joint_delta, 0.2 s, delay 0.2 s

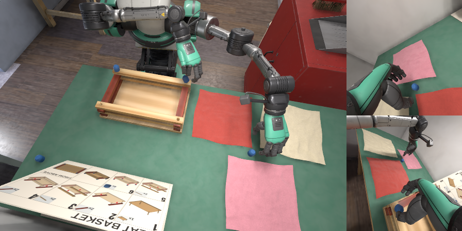R joints 149 -5 -85 78 93 -76 53, 497 223 944, -1 0 -100, 82 57 -1, 51, tips 13 13 124, 25 79 125, 6 80 126, -10 40 66, -21 39 59. L joints 134 48 -89 43 82 -72 10, 753 487 896, 0 0 -100, -97 -26 0, 60, tips 15 -9 124, 21 -84 126, 4 -84 125, -13 -85 122, -28 -87 109. Torso joints 42. Base. Camera 1012 198 1511, -48 -4 -88, -10 99 1

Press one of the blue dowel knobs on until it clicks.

R497518500529487517514497t501501500i498499500m501498499r500500501l500501501 L500500500500500500500500t500500500i500501500m500500500r500500500l500500500 B500500500
